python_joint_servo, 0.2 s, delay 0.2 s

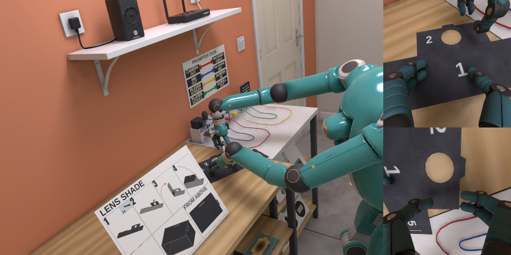R joints 74 42 -46 48 -109 91 -112, 608 -296 27, -3 6 -100, 61 -79 -7, 46, tips 0 -32 130, 12 31 131, -12 31 131. L joints 67 7 -39 57 -126 51 -117, 605 -154 20, 34 -64 -69, -91 -40 -8, 79, tips 0 48 145, 12 -47 147, -12 -48 146. Torso joints 470. Base. Camera 389 1122 808, 22 -89 -40, -97 -17 -17
right.servo_j([1.295, 0.725, -0.801, 0.830, -1.910, 1.592, -1.948])
right.gripper.move(0.046)
right.move_thumb(0.000, -0.032, 0.130)
right.move_index(0.012, 0.031, 0.131)
right.move_middle(-0.012, 0.031, 0.131)
left.servo_j([1.173, 0.117, -0.676, 0.992, -2.191, 0.898, -2.042])
left.gripper.move(0.079)
left.move_thumb(0.000, 0.048, 0.145)
left.move_index(0.012, -0.047, 0.147)
left.move_middle(-0.012, -0.048, 0.146)
torso.move(0.470)
base.move(0.000, 0.000, 0.000)

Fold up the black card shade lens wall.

right.servo_j([1.300, 0.720, -0.802, 0.809, -1.912, 1.581, -1.963])
right.move_thumb(0.000, -0.033, 0.130)
right.move_middle(-0.012, 0.031, 0.130)
left.servo_j([1.180, 0.107, -0.678, 0.946, -2.180, 0.890, -2.066])
left.gripper.move(0.080)
left.move_thumb(0.000, 0.049, 0.145)
left.move_middle(-0.012, -0.048, 0.148)
torso.move(0.468)
